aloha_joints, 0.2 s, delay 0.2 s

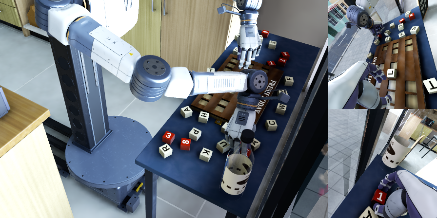R joints 73 5 -91 54 -134 101 -36, 669 -110 783, 22 0 -98, 1 -100 0, 35, tips 15 22 124, 24 72 125, 6 72 125, -10 40 66, -22 39 59. L joints 50 65 -57 109 86 -56 -20, 504 242 848, 0 0 -100, -56 83 0, 38, tips 15 -20 124, 24 -73 125, 6 -74 125, -10 -41 66, -21 -39 60. Torso joints 635. Base. Camera 767 -810 1588, -35 63 -69, 86 51 3
[0.872, 1.130, -0.992, 1.907, 1.496, -0.985, -0.351, 0.40, 0.015, -0.020, 0.124, 0.024, -0.073, 0.125, 0.006, -0.074, 0.125, -0.010, -0.041, 0.066, -0.021, -0.039, 0.060, 1.279, 0.084, -1.583, 0.938, -2.345, 1.757, -0.626, 0.36, 0.015, 0.022, 0.124, 0.024, 0.072, 0.125, 0.006, 0.072, 0.125, -0.010, 0.040, 0.066, -0.022, 0.039, 0.059, 0.635, 0.000, 0.000, 0.000]

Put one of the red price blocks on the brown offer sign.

[0.871, 1.131, -0.992, 1.907, 1.496, -0.985, -0.351, 0.40, 0.015, -0.020, 0.124, 0.024, -0.073, 0.125, 0.006, -0.074, 0.125, -0.010, -0.040, 0.065, -0.021, -0.039, 0.060, 1.279, 0.084, -1.583, 0.937, -2.346, 1.757, -0.626, 0.26, 0.015, 0.027, 0.124, 0.024, 0.067, 0.125, 0.006, 0.067, 0.125, -0.010, 0.040, 0.066, -0.021, 0.039, 0.059, 0.635, 0.000, 0.000, 0.000]
